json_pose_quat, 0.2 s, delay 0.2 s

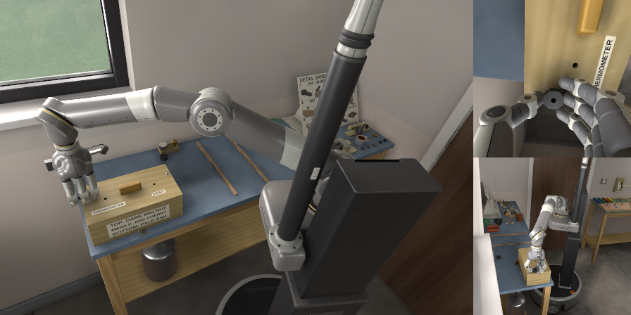R 203 736 135, 0 0 -100, -90 -44 0, 28, tips 0 -24 175, 30 19 177, 0 27 178, -30 20 177. Base. Camera -501 416 866, 75 -17 -63, -13 -99 11
{"arm": {"position": [0.203, 0.736, 0.135], "rotation": [0.000, -0.850, 0.527, -0.001], "gripper": 0.028, "thumb": [0.000, -0.024, 0.175], "index": [0.030, 0.019, 0.177], "middle": [0.000, 0.027, 0.178], "ring": [-0.030, 0.020, 0.177]}, "base": [0.000, 0.000, 0.000]}

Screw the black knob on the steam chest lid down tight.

{"arm": {"position": [0.202, 0.735, 0.136], "rotation": [-0.001, -0.821, 0.571, -0.001], "gripper": 0.012, "thumb": [0.000, 0.007, 0.161], "index": [0.030, 0.005, 0.172], "middle": [0.000, 0.004, 0.170], "ring": [-0.030, 0.005, 0.172]}}
